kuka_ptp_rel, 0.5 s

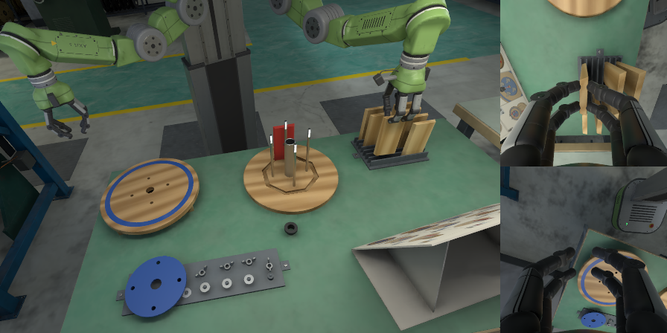R joints 75 -30 86 57 120 148 -51, 175 -557 211, 0 0 -100, -10 99 0, 24, tips 19 -20 147, 18 20 146, -18 20 147, -18 -20 146. L joints 10 18 41 51 126 140 97, 588 287 185, 0 0 -100, -94 33 0, 5, tips 18 10 145, 18 -11 145, -18 -11 145, -18 10 145. Torso joints 803. Base. Camera 1041 -330 660, -68 25 -68, 42 90 -9

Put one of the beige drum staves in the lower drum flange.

R: GRIP(24.0)
L: PTP_REL {A1 -7.14, A2 -4.25, A3 9.69, A4 -4.27, A5 -1.65, A6 2.36, A7 -30.57}
L: GRIP(0.0)
